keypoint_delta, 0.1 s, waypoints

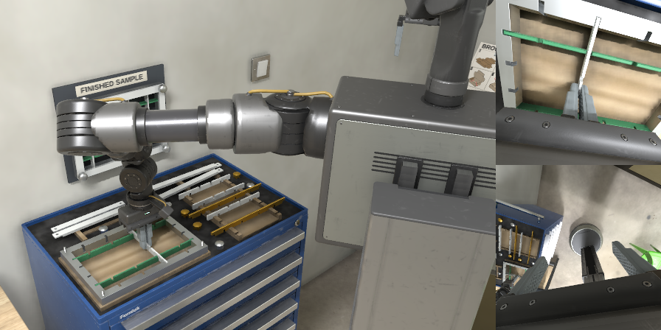R 436 353 1213, 0 100 0, 96 0 -26, 110. L -244 822 1046, 1 100 0, -75 1 -66, 4. Base. Camera 850, 1 49 87, 100 -3 0

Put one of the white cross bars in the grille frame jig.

R500500500 L502505501501500501494501495 B500500500
